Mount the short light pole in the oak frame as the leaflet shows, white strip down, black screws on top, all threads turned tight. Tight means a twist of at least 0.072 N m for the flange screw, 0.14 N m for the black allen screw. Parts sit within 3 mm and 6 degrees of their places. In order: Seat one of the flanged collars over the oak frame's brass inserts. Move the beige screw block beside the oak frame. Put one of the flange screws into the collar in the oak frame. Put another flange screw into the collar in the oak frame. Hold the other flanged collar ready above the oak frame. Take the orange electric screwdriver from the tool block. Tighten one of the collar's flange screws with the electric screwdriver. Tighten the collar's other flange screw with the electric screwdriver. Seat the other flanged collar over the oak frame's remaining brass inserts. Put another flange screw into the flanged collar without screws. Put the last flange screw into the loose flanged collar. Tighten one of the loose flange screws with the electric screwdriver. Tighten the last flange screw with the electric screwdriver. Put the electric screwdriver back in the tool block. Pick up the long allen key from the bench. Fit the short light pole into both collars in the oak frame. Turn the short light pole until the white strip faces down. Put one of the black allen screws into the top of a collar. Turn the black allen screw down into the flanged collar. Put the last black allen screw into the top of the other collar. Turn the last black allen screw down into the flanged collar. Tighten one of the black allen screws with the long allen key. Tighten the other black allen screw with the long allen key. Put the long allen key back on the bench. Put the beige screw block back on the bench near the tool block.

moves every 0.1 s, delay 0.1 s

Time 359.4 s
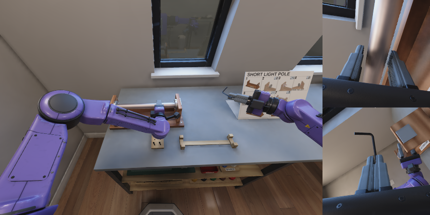C545 R577590353422515561489592463003e631581236 L495624375497524597500597476045e430562304 E500545

hold
hold
hold
L500501500497500500500
L500501500493500500500
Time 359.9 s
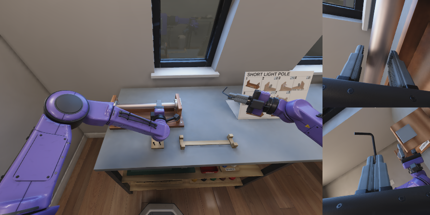C545 R577590353422515561489592463003e631581236 L495624375497518598501598483045e433562304 E500545

L500501500490500500500
L499501500488500500500
L499501500488500499500
L499501500490500499500
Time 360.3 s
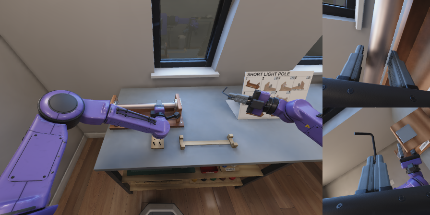C545 R577590353422515561489592463003e631581236 L495624375497528596501596472045e430562304 E500545

L500501500494500500500
hold
hold
hold
